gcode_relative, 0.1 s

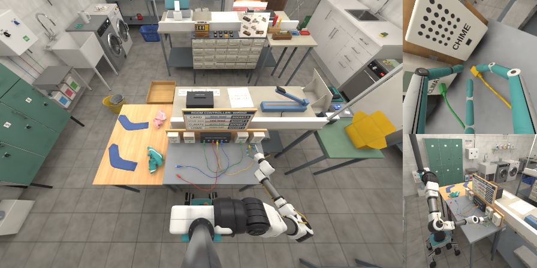R 543 -459 889, 83 9 -55, -55 -6 -84, 30, tips 0 -21 199, 19 11 200, -19 11 200. Base. Head 0 60. Camera 39 -12 2019, 50 0 -87, 0 -100 -1

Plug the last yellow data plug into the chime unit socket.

G91 G1 X0.0 Y0.0 Z0.0 A0.0 B0.0 C0.0 S30.0
